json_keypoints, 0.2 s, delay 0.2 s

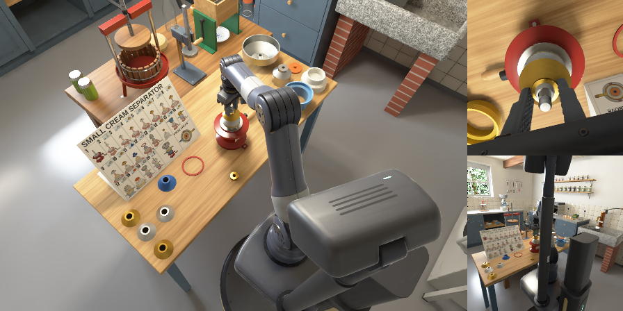R 526 -246 194, 1 0 -100, 1 100 0, 33. Base. Camera 17 348 1155, 33 -39 -86, -76 -65 1
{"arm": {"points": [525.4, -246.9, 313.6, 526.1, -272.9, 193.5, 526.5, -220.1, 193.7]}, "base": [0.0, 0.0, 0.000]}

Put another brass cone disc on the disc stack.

{"arm": {"points": [525.5, -247.2, 284.0, 526.2, -267.2, 163.9, 526.5, -226.4, 164.0]}, "base": [0.1, -0.2, 0.000]}
